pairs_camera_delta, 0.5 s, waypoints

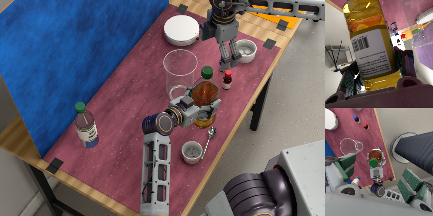R 163 -161 1401, 2 55 83, 40 76 -51, 112. L 143 -30 1610, 68 -36 64, -70 -59 41, 75. Camera 1527, -3 -56 -83

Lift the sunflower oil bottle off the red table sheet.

R: position x=+0 y=+0 z=+0 | L: position x=+31 y=-8 z=-29 rotation rx=+0.2 ry=+0.2 rz=+0.1 grip=-4
